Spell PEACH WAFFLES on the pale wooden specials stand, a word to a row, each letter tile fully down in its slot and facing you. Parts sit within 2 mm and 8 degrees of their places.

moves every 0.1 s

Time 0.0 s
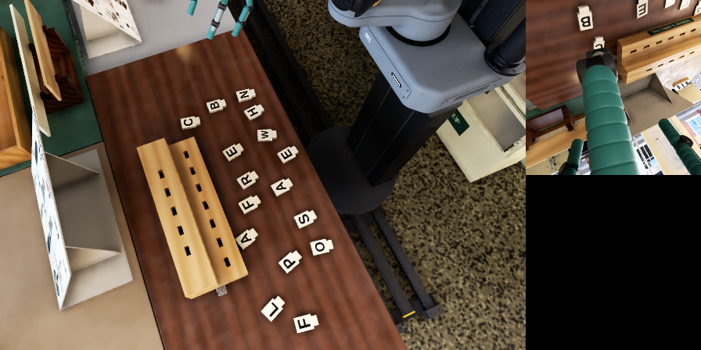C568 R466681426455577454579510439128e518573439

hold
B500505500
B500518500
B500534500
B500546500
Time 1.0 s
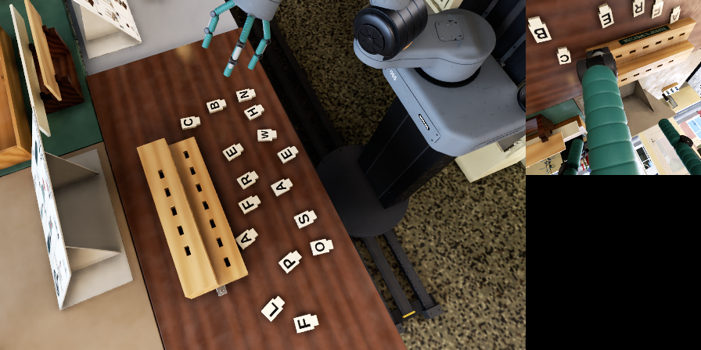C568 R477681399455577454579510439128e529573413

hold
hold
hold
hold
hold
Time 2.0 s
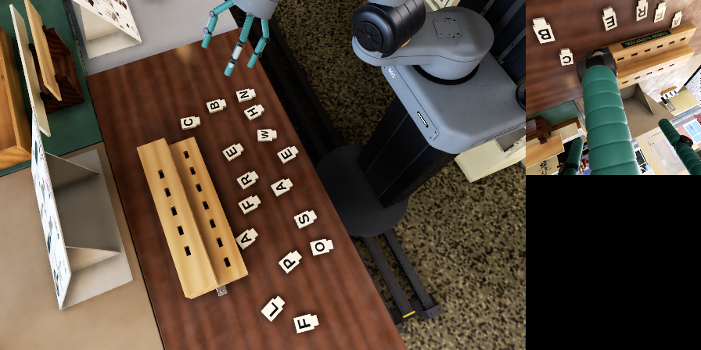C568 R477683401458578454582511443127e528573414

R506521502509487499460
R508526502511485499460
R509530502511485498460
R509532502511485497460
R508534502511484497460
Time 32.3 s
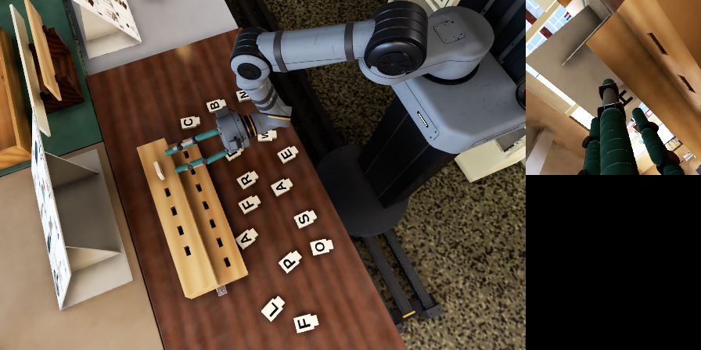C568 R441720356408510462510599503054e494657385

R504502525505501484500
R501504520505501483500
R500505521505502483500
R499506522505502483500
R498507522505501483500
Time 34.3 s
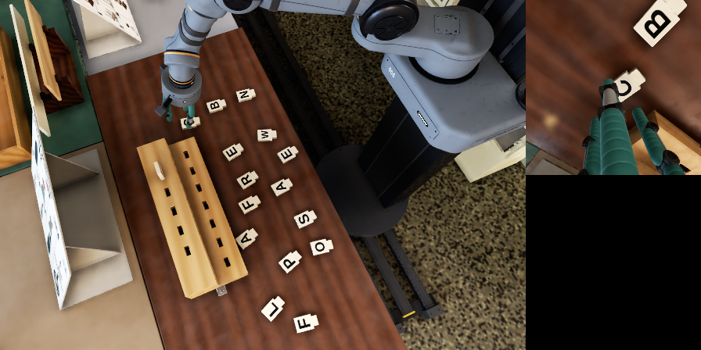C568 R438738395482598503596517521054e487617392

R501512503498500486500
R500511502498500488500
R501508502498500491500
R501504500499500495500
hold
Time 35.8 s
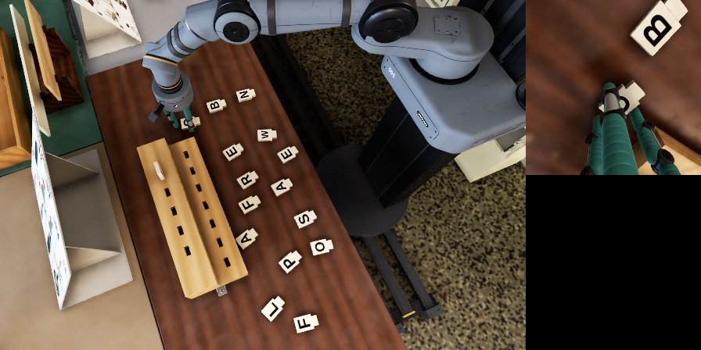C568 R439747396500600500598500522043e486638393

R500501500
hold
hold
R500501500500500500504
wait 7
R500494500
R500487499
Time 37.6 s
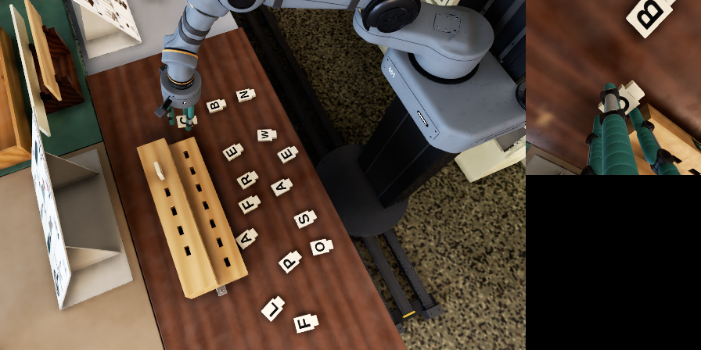C568 R439735391478598499595522523042e489615393

R505479473497498517500
R504480470497497517500e511480484
R504481469495497517500e512487486
R504482466494497517500
R504483466493496517500
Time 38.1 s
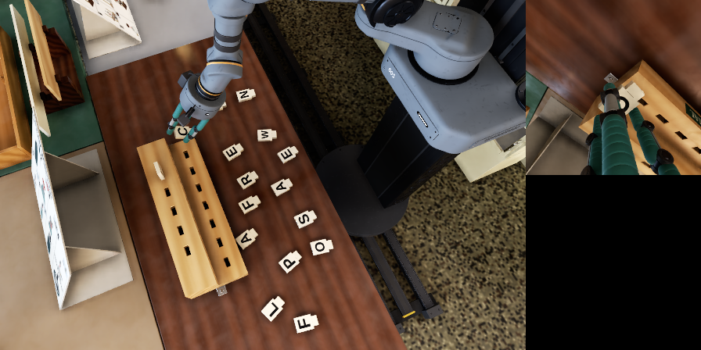C568 R441724374448585490582553523042e496605385

R503484465492496517500
R503486465491496516500
R502487465492495516500
R501487464492495517500
R501489464492495517500
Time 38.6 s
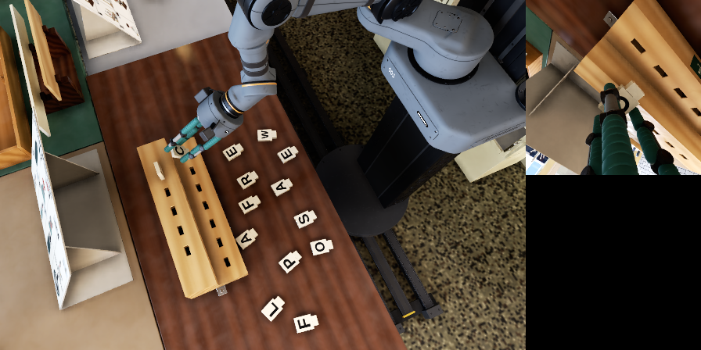C568 R443716355426562474559578519042e499611374

R500492466493496518500
R498493469493496518500
R497495471493496518500
R496497474493497518500
R496499476494498518500
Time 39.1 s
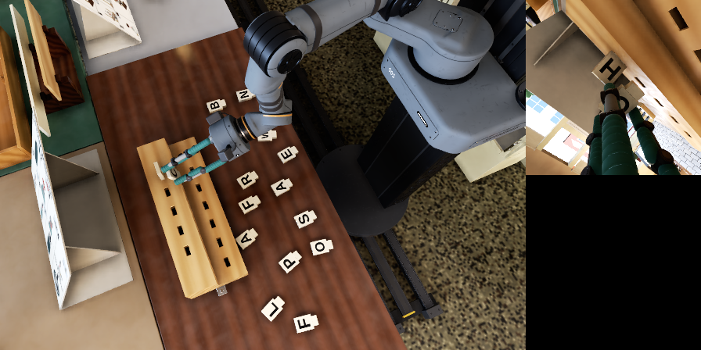C568 R442712339413531463529595511042e504630364

R494502480494499518500
R492504485493500517500
R493505490494501514500
R494504495496501510500
R497502497498500505500
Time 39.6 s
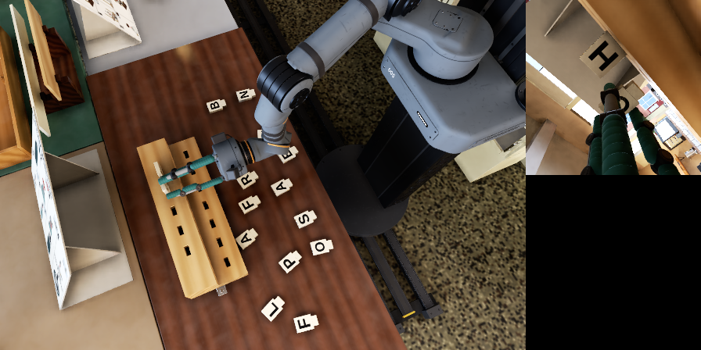C568 R438714331408501462501600501042e510654362

R499501499499500501500
hold
hold
hold
hold
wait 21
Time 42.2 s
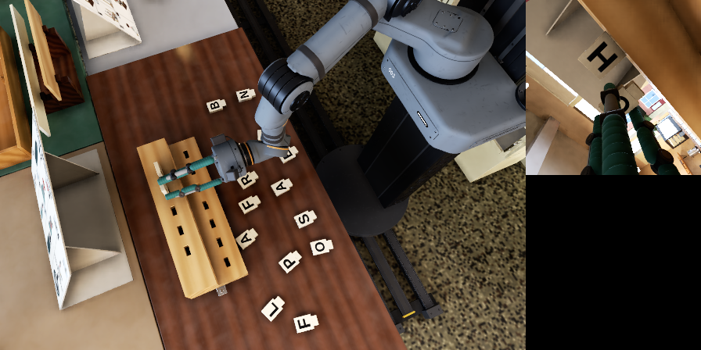C568 R438714331408500462500600500042e510655362

R499503503500501501500
R498506504
R499506503
R500506501
R500508500
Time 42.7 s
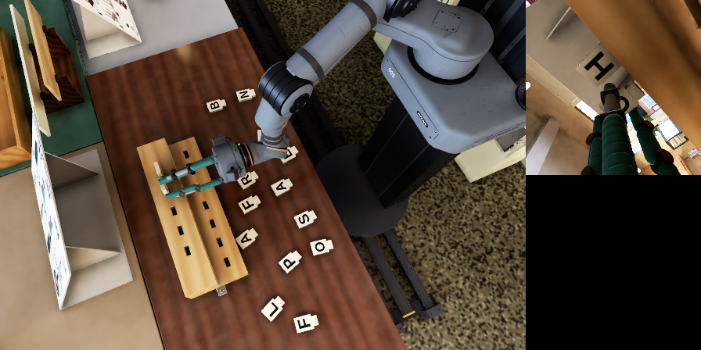C568 R437717332407499462499600500042e510658363

R500510500
R500511501
R500510500
R500506500
R500502500
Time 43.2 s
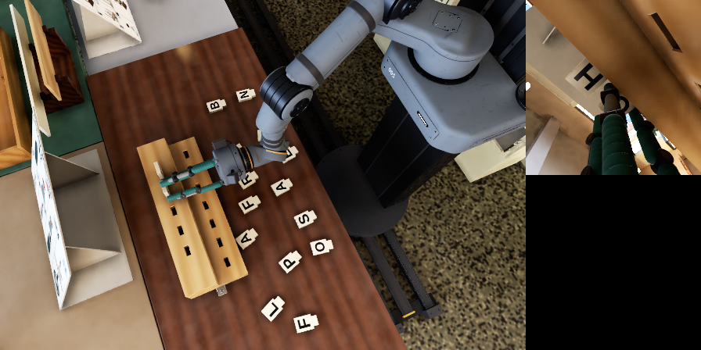C568 R437721332407499462499600499042e511663364

hold
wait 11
R500502500501500499514
R500502500501500499507
hold
hold
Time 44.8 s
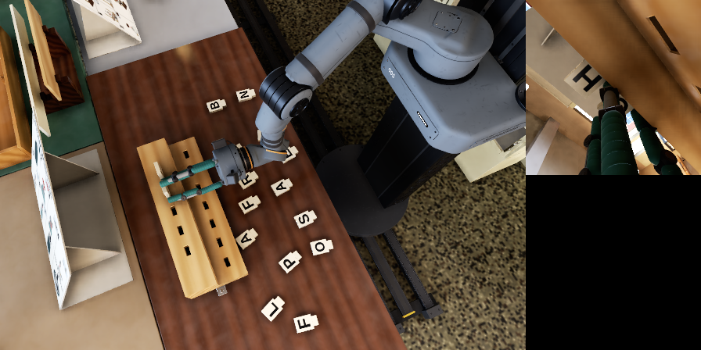C568 R437722332407500462500600500049e511663364

R501499500
R507498503
R514497506500500500505
R516495505503500495500
R514493501507499489500
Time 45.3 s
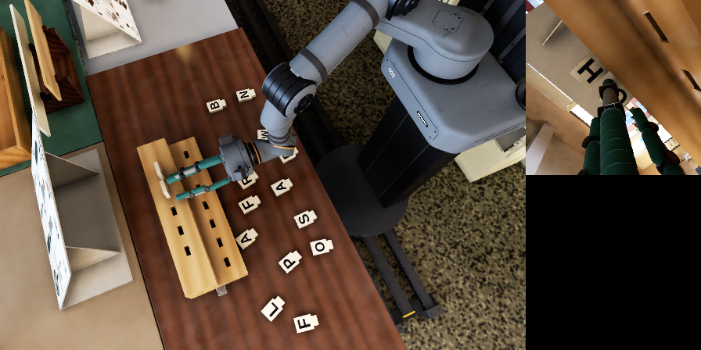C568 R443720334408507462506600504054e512658363

R513494498509498486500
R515497496509498485500
R518499494509498484500
R521501492509498484500
R523503490509498484500
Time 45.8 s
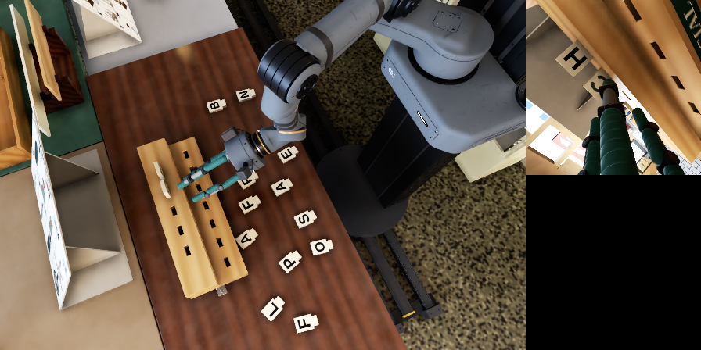C568 R453719331416539462534592521054e510633355

R525505488509497484500
R527507487509497484500
R528509487508497484500
R528510486508497483500
R529511485508496483500
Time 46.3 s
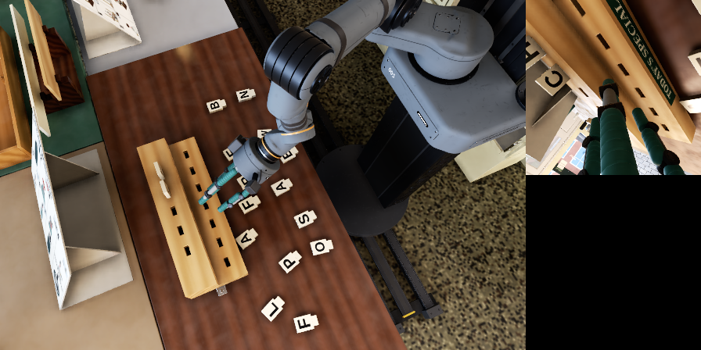C568 R466723325432565466555576534054e512616345

R529512484508496483500
R528512484508497483500
R527513484508497483500
R526513485507496483500
R524514485507496483500
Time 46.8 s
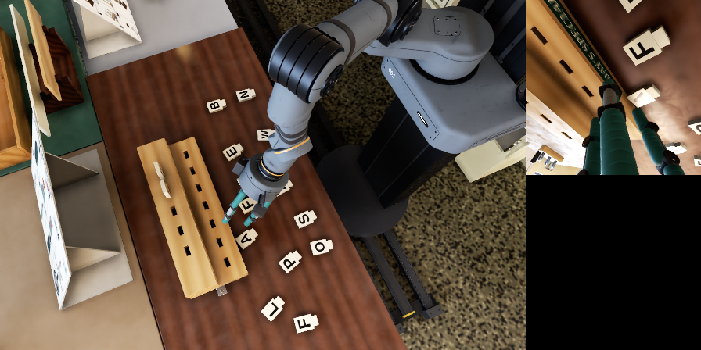C568 R483731315461588474574547549054e514607338

R522514486508497483500
R519514487509497484500
R516514488510497484500
R512513490511497485500
R508512491511497486500
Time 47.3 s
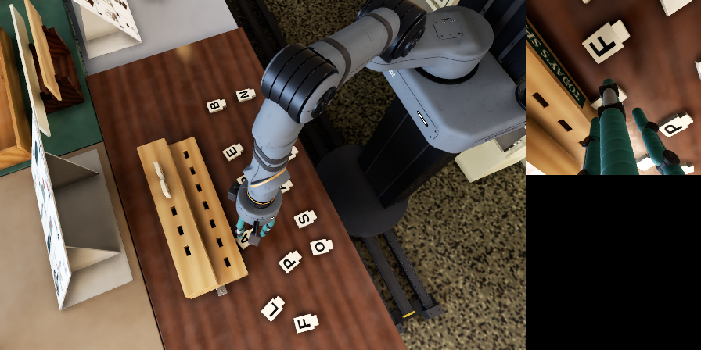C568 R491738309490599490579514559054e511608329

R505511492510498489500
R501508497509499493500
R500503501505500497500
hold
R500500500500500500500
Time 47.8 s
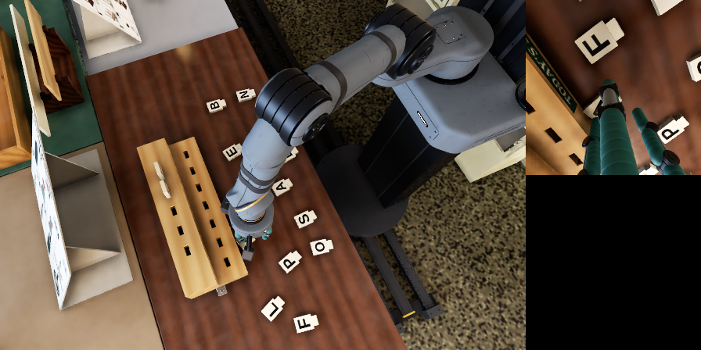C568 R491741307500600500579500561054e509613323

hold
hold
R503506503
R505512506
R503513504
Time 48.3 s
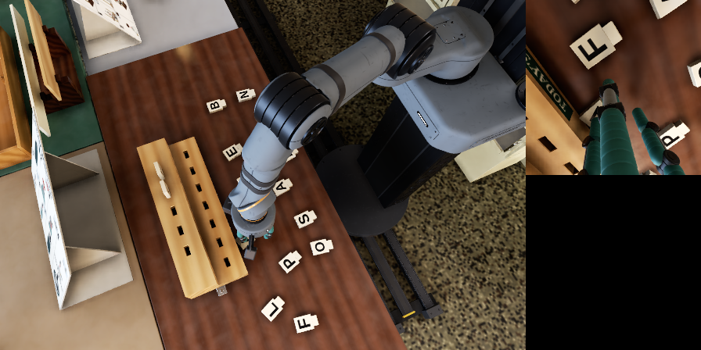C568 R493744309500600500579500561054e509615322

R501509501
R502504501
R505503504
R506502506
R507502507
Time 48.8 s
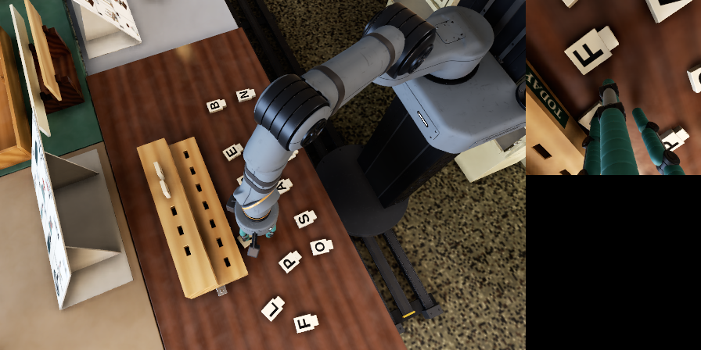C568 R494745310499600499579501561054e509616322

R507502507
R507502507
R507502507
R508502507
R508502507
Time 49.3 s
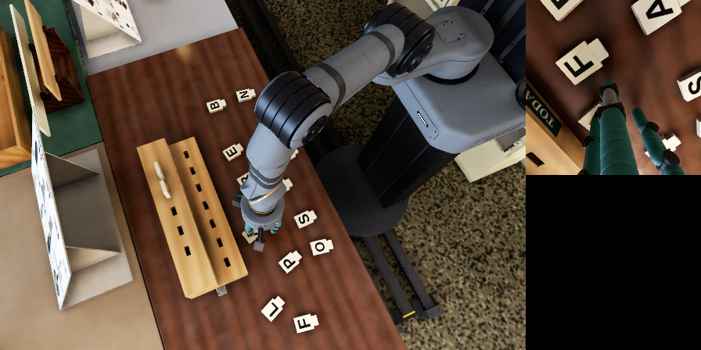C568 R498746313499600499579501561054e509614323

R508502507
R508502508
R508502507
R507502507
R507501507
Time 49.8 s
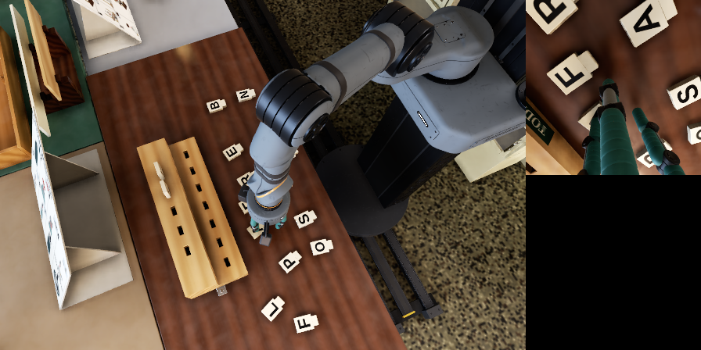C568 R501746316499600499579501561054e509613323

R505498505
R500496501
R492495494
R485495488
R481496485
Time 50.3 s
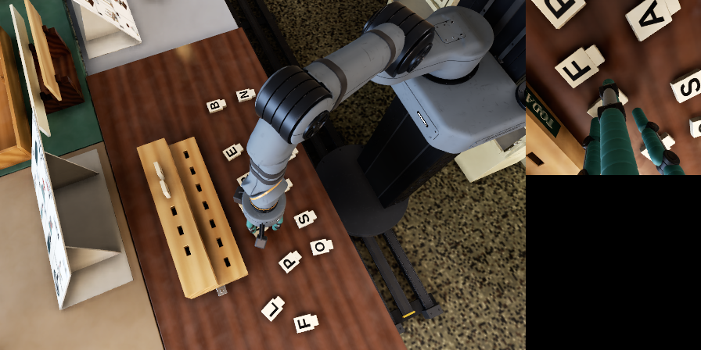C568 R497743314500600500579500561054e509612324

R482497486
R489498491
hold
hold
hold
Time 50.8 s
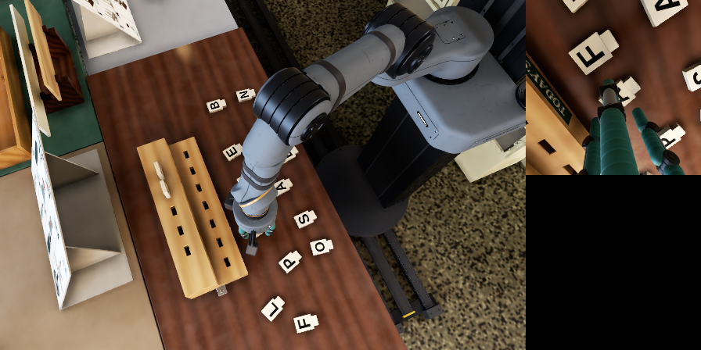C568 R494743310500600500579500561054e508613323

R499506500
R499511500
R500511500
R500508500500500501482
R500505500
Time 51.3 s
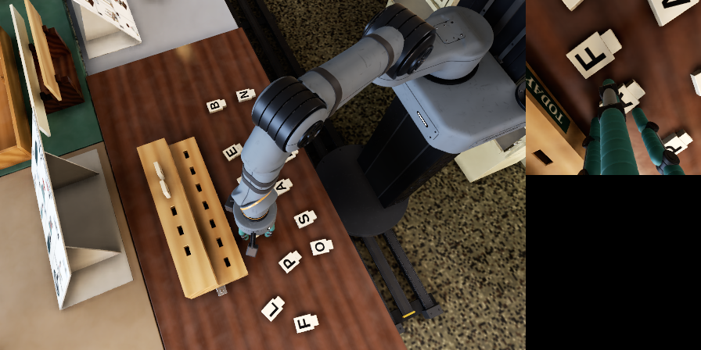C568 R493747311499600500579500561052e508617323

R500503500
hold
hold
hold
hold
R500501500500500500504
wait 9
